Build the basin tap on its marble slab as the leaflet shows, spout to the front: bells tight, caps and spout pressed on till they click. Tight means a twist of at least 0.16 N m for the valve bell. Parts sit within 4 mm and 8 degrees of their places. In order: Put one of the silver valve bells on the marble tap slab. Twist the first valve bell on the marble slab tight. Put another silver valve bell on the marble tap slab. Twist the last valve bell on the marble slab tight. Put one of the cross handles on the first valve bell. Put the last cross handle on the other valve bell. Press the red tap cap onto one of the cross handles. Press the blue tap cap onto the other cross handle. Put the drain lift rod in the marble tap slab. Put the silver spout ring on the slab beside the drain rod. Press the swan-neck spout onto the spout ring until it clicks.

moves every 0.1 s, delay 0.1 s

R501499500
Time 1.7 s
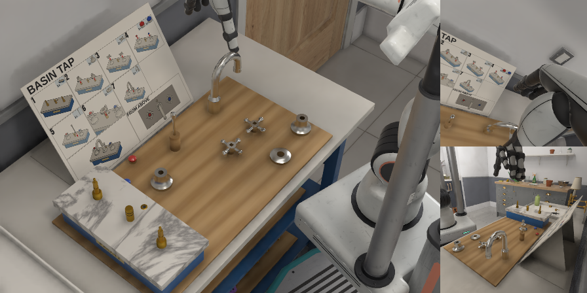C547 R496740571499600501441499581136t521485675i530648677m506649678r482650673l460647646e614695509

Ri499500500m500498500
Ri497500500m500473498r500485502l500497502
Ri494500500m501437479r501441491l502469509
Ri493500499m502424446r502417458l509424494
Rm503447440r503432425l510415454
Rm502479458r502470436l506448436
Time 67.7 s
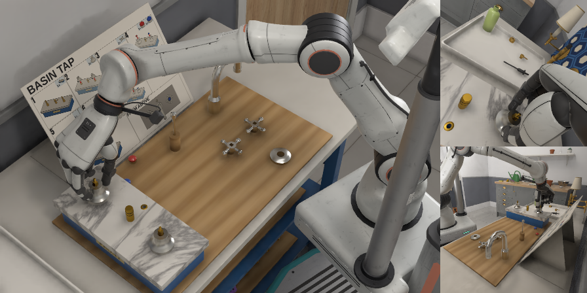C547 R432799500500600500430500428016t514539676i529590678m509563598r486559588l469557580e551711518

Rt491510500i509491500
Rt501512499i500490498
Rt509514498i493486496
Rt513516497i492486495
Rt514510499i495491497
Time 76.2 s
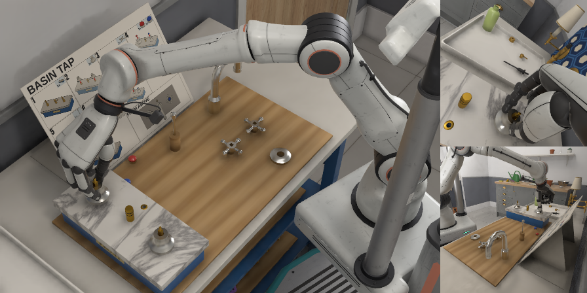C547 R432799501500600500430500428002t506548677i537579678m509563598r486559588l469557580e551711518

Rt515512496i493490495
Rt516513496i493490495
Rt516515496i494489495
Rt515516495i495487495
Ri496486495
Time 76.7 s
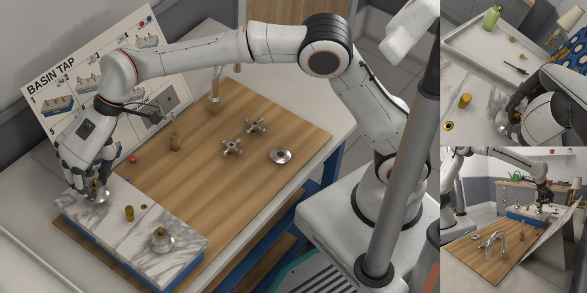C547 R432800500500600500430500428010t515543677i527585678m509563598r486559588l469557580e551711518

Rt505500499i496501500
Rt501498499i498504500
Rt500496500i500505500
Rt497497500i503503500
Rt490500500i509500500
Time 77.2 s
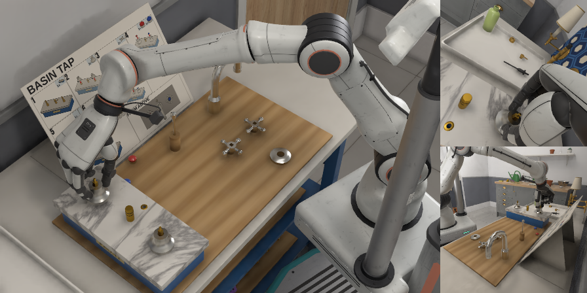C547 R432799500500600500430500428016t521539676i523590678m509563598r486559588l469557580e551711518

Rt484505500i515495500
Rt483509500i515492500
Rt491510500i509491500
Rt501512499i500489498
Rt510514498i494486496
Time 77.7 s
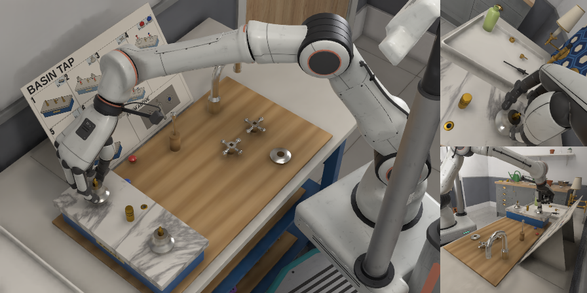C547 R432799500500600500430500428004t501547677i541582678m509563598r486559588l469557580e551711518

Rt513516497i492486495
Rt514511499i494491497
Rt514510499i494492497
Rt515511498i494492496
Rt515512497i493491495
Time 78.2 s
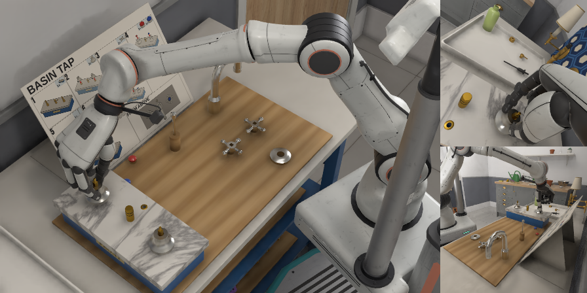C547 R432799501500600500430500428003t506547677i536579678m509563598r486559588l469557580e551711518

Rt515513496i493490495
Rt515514495i493489495
Rt514516495i494488495
Rt513517495
Ri498486496
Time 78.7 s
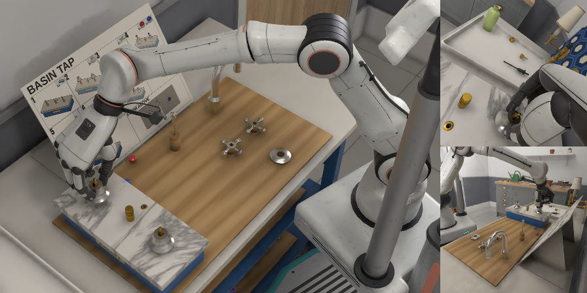C547 R432800500500600500430500428011t517542677i525586678m509563598r486559588l469557580e551711518

Rt503499499i498502500
Rt501496499i499505500
Rt499496499i501505499
Rt494499500i507502500
Rt486503500i513497500
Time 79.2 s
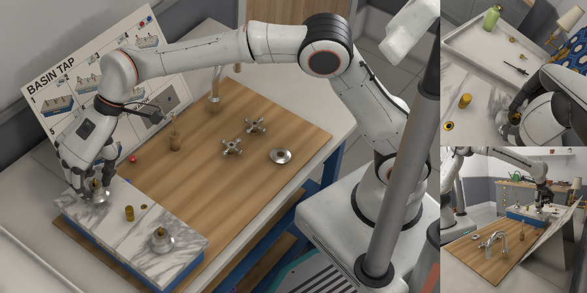C547 R432799500500600500430500428017t520539676i523591678m509563598r486559588l469557580e551711518

Rt483508500i516492500
Rt487510500i512491500
Rt497510500i504491499
Rt507513499i496488497
Rt512516498i492485496
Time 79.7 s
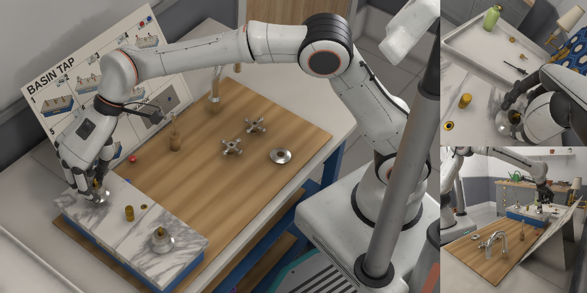C547 R432799501500600500430500428002t502548677i541580677m509563598r486559588l469557580e551711518

Rt514511499i494490497
Ri494492497
R501500499t514510498i494492496
Rt514511497i493492496
Rt515513496i493491495
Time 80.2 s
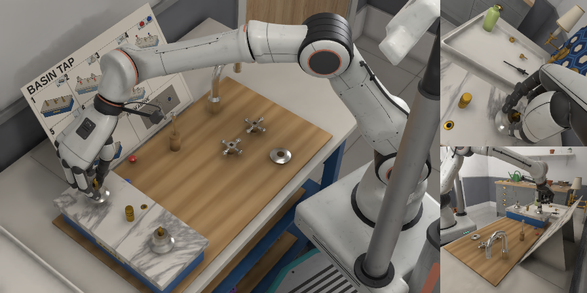C547 R432799501500600500430500428003t507546677i535579678m509563598r486559588l469557580e551711518

Rt515514495i493490495
Rt515516495i494489495
Rt514517495i495488496
Rt512518495
Rt504500499i497502500
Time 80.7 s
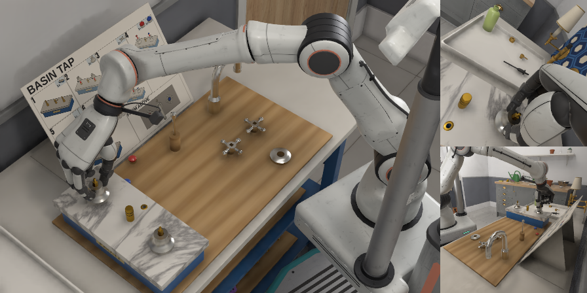C547 R432800500500600500430500428011t519542677i524586678m509563598r486559588l469557580e551711518

Rt501497499i498504500
Rt500496500i499505500
Rt497498500i504503500
Rt489501500i511500500
Rt484506500i516495500
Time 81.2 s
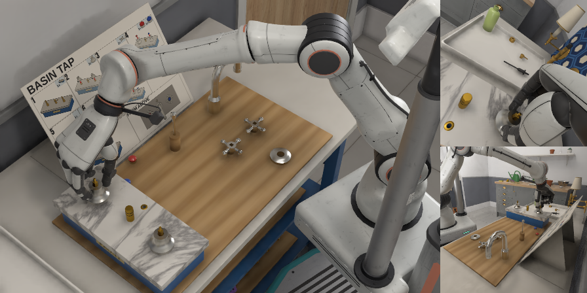C547 R432800500500600500430500428017t519539676i525591678m509563598r486559588l469557580e551711518

Rt484509500i514491500
Rt492510499i507491499
Rt503512499i498489498
Rt511515498i493486496
Rt513515498i493486496
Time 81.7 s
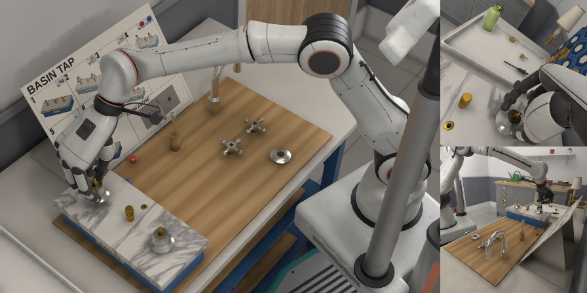C547 R432800501500600500430500428000t503549676i539578677m509563598r486559588l469557580e551711518

Rt514510499i495491497
Ri494491496
Rt515510498i493491496
Rt515512497i493491495
Rt516513496i493490495
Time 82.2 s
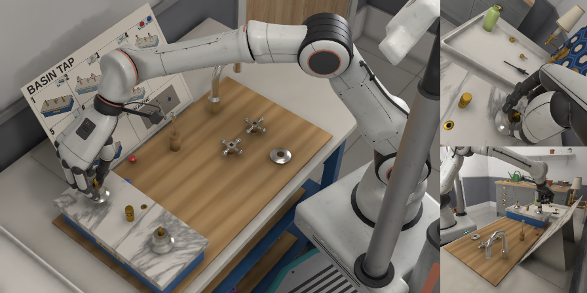C547 R432800501500600500430500428005t507546677i534581678m509563598r486559588l469557580e551711518

Rt515515495i493489495
Rt515516495i494488495
Rt513517495i496486495
Ri498486495
Rt501498499i498503500
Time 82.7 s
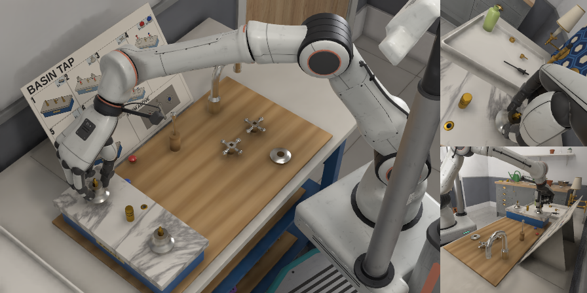C547 R432800500500600500430500428010t521543677i524586678m509563598r486559588l469557580e551711518

Rt499495499i499506500
Rt496496499i502505500
Rt491499500i508502500
Rt485504500i514496500
Rt483509500i516492500
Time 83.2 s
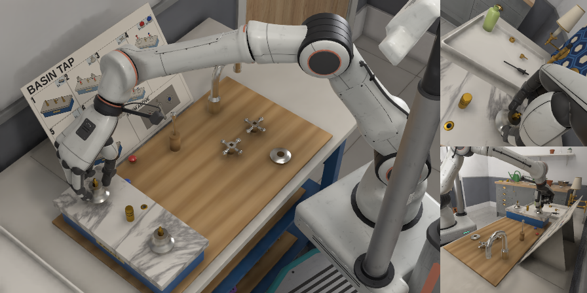C547 R432800500500600500430500428017t516539676i528591678m509563598r486559588l469557580e551711518

Rt488510500i510491500
Rt499511500i502490499
Rt508513499i494487497
Rt513515498i492485495
Rt514510499i494491497
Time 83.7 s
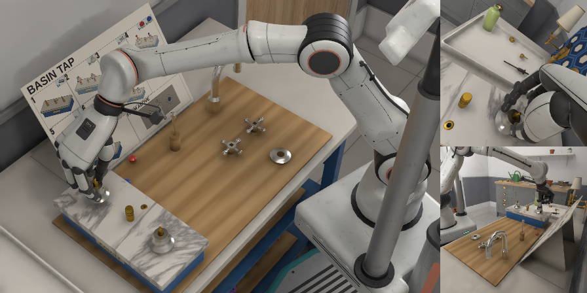C547 R432800501500600500430500428000t503550676i538578677m509563598r486559588l469557580e551711518

Rt514510499
Rt515510498i495491496
Rt515511497i494491495
Rt516512496i493490495
Rt516513496i492490495
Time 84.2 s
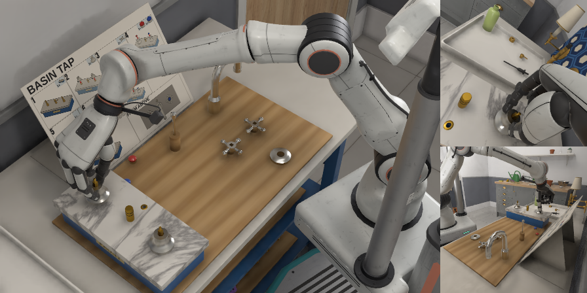C547 R432800501500600500430500428005t508546677i534582678m509563598r486559588l469557580e551711518

Rt515515495i493488495
Rt514516495i494487495
Rt512517495
Rt505500499i498502500
Rt502497499i500505500
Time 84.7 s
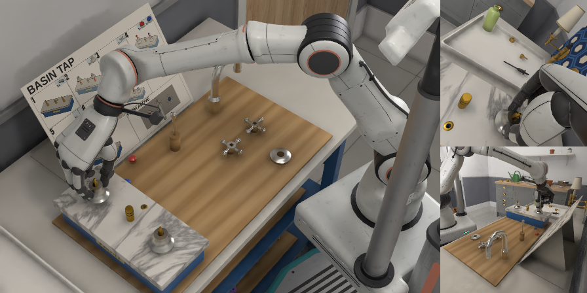C547 R432800500500600500430500428011t520542677i522587678m509563598r486559588l469557580e551711518

Rt500496500
Rt494498500i505502500
Rt487502500i512498500
Rt483507500i516494500
Rt485509500i513491500
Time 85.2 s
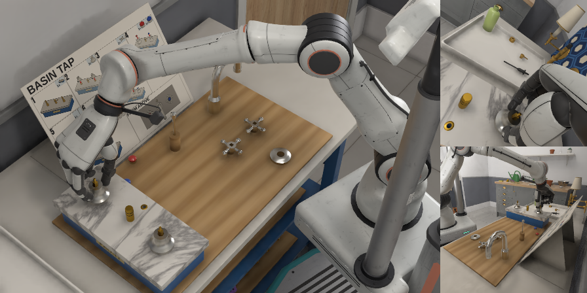C547 R432800500500600500430500428015t512540676i532590678m509563598r486559588l469557580e551711518

Rt494510500i505491499
Rt505513499i497488497
Rt512515498i493485496
R501499499t515511499i494490497
hold
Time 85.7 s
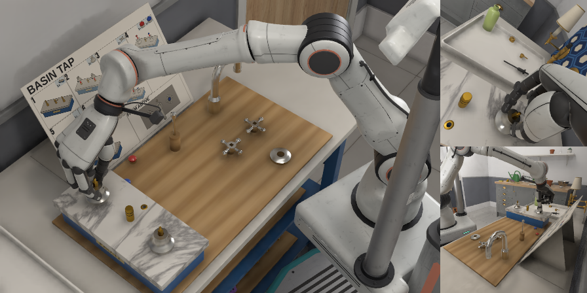C547 R432800501500600500430500429000t504549676i538577677m509563598r486559588l469557580e551711518

Rt514510498i494492496
Rt515512497i494492496
Rt515512496i493491495
Rt516514496i493490495
Rt515515495i493489495
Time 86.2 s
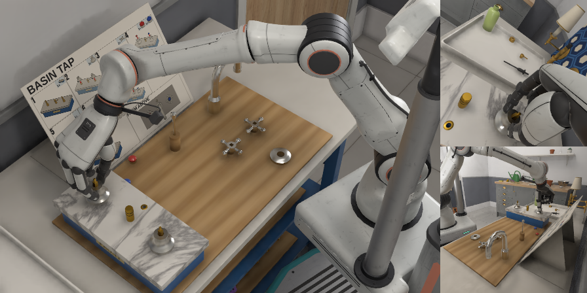C547 R432800501500600500430500428007t510544677i532582678m509563598r486559588l469557580e551711518

Rt514516495i494488495
Rt513517495i496487496
Rt505501499i496502500
Rt503498499i499504500
Rt501496499i500505500
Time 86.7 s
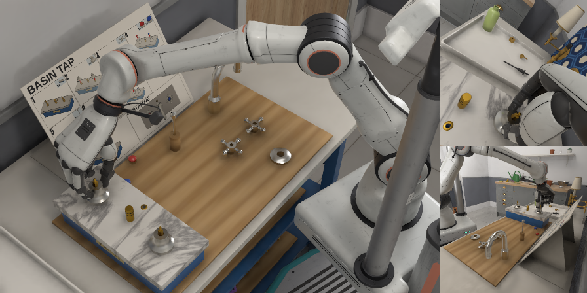C547 R432800500500600500430500428013t520541676i522588678m509563598r486559588l469557580e551711518

Rt498497500i503503500
Rt490500500i509500500
Rt484506500i515495500
Rt483510500i515492500
Rt491510500i509491500
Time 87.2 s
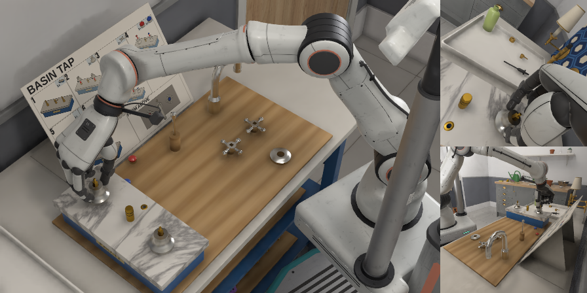C547 R432800500500600500430500428012t508542676i536588678m509563598r486559588l469557580e551711518

Rt501511500i500490499
Rt510514499i494486497
Rt513516498i492485495
Rt513510499i494491497
Rt514510498i494492496
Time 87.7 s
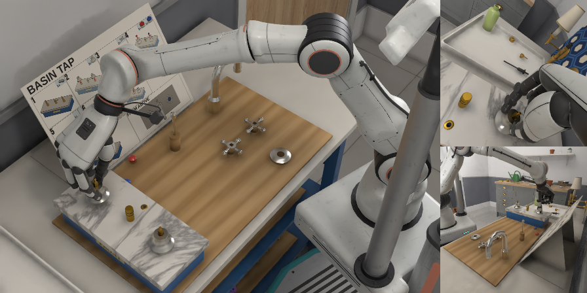C547 R432800501500600500430500429000t504549677i538577678m509563598r486559588l469557580e551711518

Rt515510498i494492496
Rt515512497i493491495
Rt515513496i493491495
Rt515514495i493490495
Rt515516495i494488495
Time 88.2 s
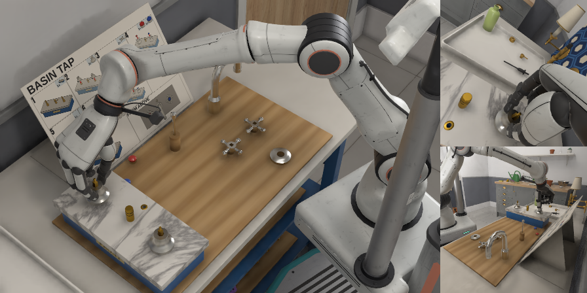C547 R432800500500600500430500428008t512543677i531583678m509563598r486559588l469557580e551711518

Ri495487496
Rt509518495
Rt501499499i498503500
Rt499496499i499506500
Rt497496499i501506499
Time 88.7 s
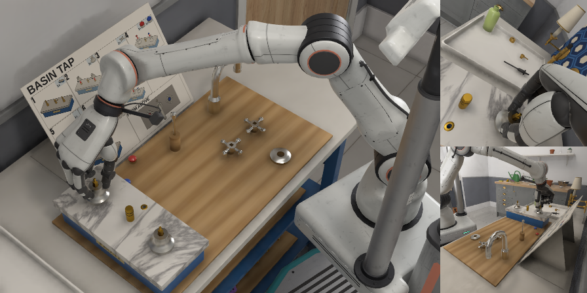C547 R432800500500600500430500428012t523541677i523587678m509563598r486559588l469557580e551711518

Rt492498500i506503500
Rt486503500i513498500
Rt483508500i516492500
Rt487510500i512491500
Rt496511500i503490499
